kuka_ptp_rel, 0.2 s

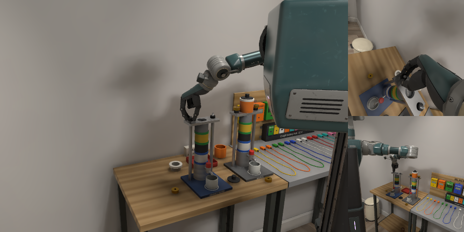R joints 93 114 -113 134 -135 52 -124, 337 -404 290, 0 2 -100, 94 -34 -1, 14, tips 15 31 125, 23 60 125, 6 60 125, -10 41 60, -21 40 54. Torso joints 858. Base. Camera 169 578 595, 22 -93 -29, -97 -23 -1

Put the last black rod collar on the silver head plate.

PTP_REL {A1 -0.12, A2 -0.21, A3 -0.59, A4 -0.15, A5 -0.74, A6 -0.40, A7 0.56}
GRIP(0.5)
